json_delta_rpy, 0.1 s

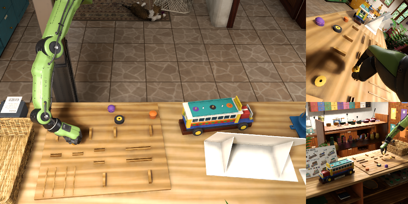R -21 -656 69, 0 1 -100, 99 -16 0, 10, tips 15 30 124, 15 64 126, 6 45 62, -10 43 56. Base. Camera 140 -1504 1172, 16 68 -72, 98 -19 4

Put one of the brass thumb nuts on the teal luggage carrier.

{"arm": {"position": {"x": 11.6, "y": -2.1, "z": 0.4}, "rotation": {"roll": 0.6, "pitch": -0.2, "yaw": -0.9}, "grip": 0.00}}
